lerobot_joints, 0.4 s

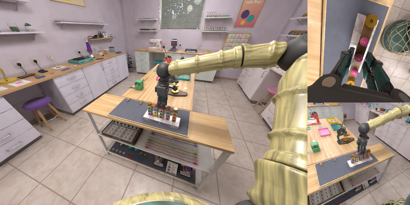R joints 132 43 51 113 -65 -74 -1, 668 -191 161, 0 0 -100, -83 55 0, 34. Torso joints 495. Base. Head -12 36. Camera 136 -19 579, 79 -17 -59, -21 -98 0
{"j1.pos": 132.4, "j2.pos": 43.1, "j3.pos": 51.4, "j4.pos": 113.2, "j5.pos": -64.6, "j6.pos": -73.6, "j7.pos": -0.5, "grip.pos": 30, "t1.pos": 494.8, "forward.pos": 0.0, "left.pos": 0.0, "turn_left.pos": 0.0, "pan.pos": -12.0, "tilt.pos": 35.9}

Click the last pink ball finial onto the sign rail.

{"j1.pos": 134.0, "j2.pos": 43.4, "j3.pos": 53.0, "j4.pos": 112.4, "j5.pos": -62.7, "j6.pos": -76.3, "j7.pos": -1.1, "grip.pos": 66, "t1.pos": 493.9, "forward.pos": 0.0, "left.pos": 0.0, "turn_left.pos": 0.0, "pan.pos": -12.0, "tilt.pos": 35.9}
